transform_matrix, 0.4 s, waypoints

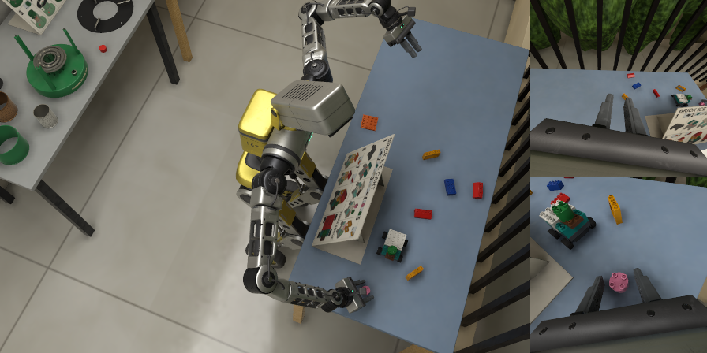R 457 -331 24, 50 55 -67, 73 -68 0, 52. L 334 436 409, 79 -21 -58, -26 -97 0, 20. Base. Camera 359 -819 1914, -20 37 -91, 92 39 -4
right matrix: 0.455 0.734 0.504 0.457 0.490 -0.679 0.546 -0.331 0.744 -0.001 -0.669 0.024; gripper: 0.052
left matrix: 0.558 -0.258 0.789 0.334 -0.152 -0.966 -0.208 0.436 0.816 -0.004 -0.579 0.409; gripper: 0.020
base: 0.000 0.000 0.000

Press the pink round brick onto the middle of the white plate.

right matrix: 0.455 0.734 0.504 0.457 0.491 -0.679 0.546 -0.331 0.743 -0.001 -0.669 0.023
left matrix: 0.558 -0.258 0.789 0.334 -0.152 -0.966 -0.208 0.436 0.816 -0.004 -0.578 0.409
